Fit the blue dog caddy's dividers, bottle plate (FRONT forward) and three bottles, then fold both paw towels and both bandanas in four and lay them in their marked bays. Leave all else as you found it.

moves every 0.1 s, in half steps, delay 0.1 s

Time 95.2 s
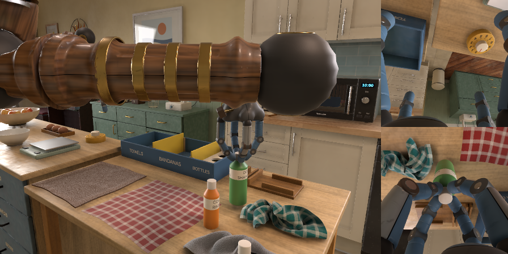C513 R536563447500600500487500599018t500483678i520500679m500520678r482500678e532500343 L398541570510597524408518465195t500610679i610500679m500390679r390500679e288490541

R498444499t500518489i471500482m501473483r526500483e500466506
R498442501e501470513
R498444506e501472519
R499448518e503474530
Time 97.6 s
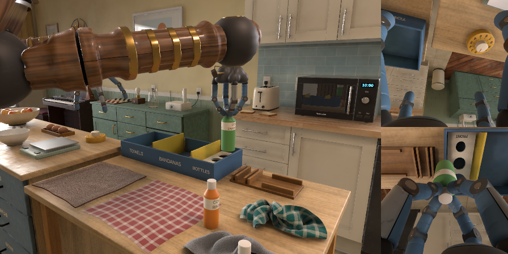C513 R537544514500600499487501599018t500483678i519500678m500520678r482500678e520487413 L398541570510597524408518465195t500610679i610500679m500390679r390500679e288489541

R498498562e452500578
R498498562e447500577
R500502556e444504578
R500514537e457510555
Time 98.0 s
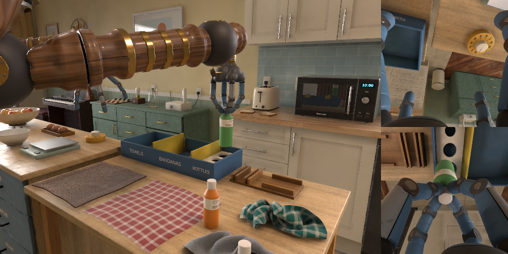C513 R537544528499600499487501599018t500483678i519500678m500520678r482500678e510487429 L397541571510597524408518465195t500610679i610500679m500390679r390500679e288489541

R500524516
R502526501m502473483r526499484
R501522496
R500518494
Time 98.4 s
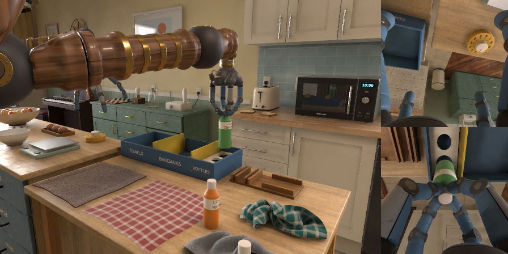C513 R537549532500600499487501599017t500483678i519500679m500520678r482500678e508490432 L397541571510597524408518465195t500610679i610500679m500390679r390500679e288490541

R497514495
R499510496
R499504498
hold
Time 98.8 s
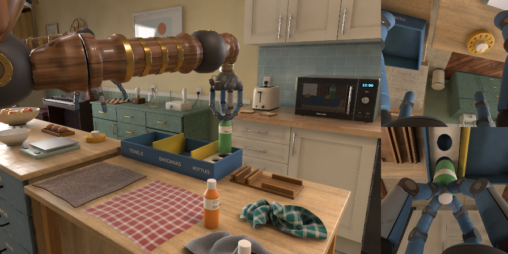C513 R537553532500600499487501599018t500483678i519500679m500520678r482500678e509491431 L397541571510597524408518465195t500610679i610500679m500390679r390500679e288490541

R499496496
hold
hold
hold
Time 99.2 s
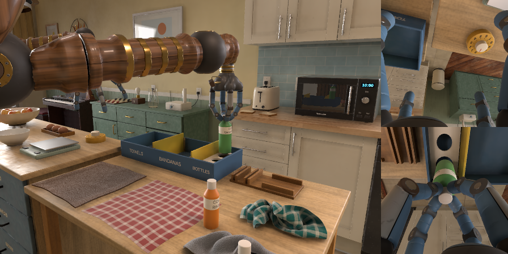C513 R537553532500600500487500599018t500483678i519500679m500520678r482500678e509492431 L397541571510597524408518465195t500610679i610500679m500390679r390500679e288490541

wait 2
R500496494
hold
R502496494
hold
Rt501517490i471500481m502473482r526498483
